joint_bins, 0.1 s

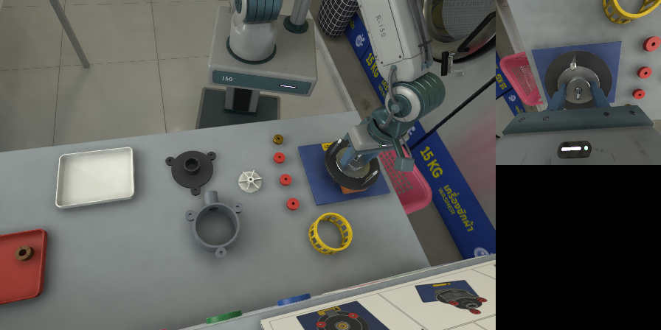R joints -18 28 16 98 -9 55 22, 501 262 894, -1 1 -100, 27 -96 -1, 46. Torso joints 417. Camera 844 -38 1463, -46 7 -88, -6 99 11

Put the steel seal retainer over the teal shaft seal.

128 128 128 128 128 128 128 83 128
